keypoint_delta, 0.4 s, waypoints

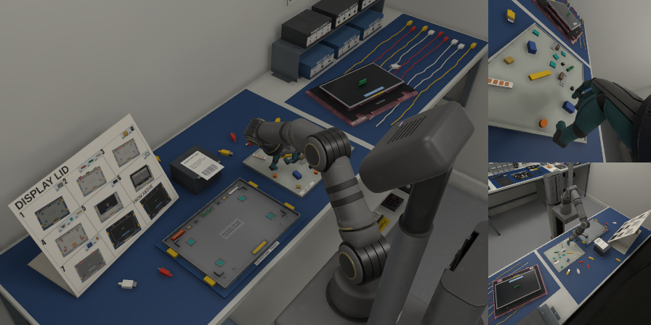R 127 1121 1187, 0 100 -1, 89 0 46, 33, tips 13 8 92, 13 70 92, 5 36 62. Base. Camera 1169, 0 68 73, 100 0 0

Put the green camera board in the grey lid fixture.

R630511601492500509507500496t500500500i500500500m500500500 B500500500
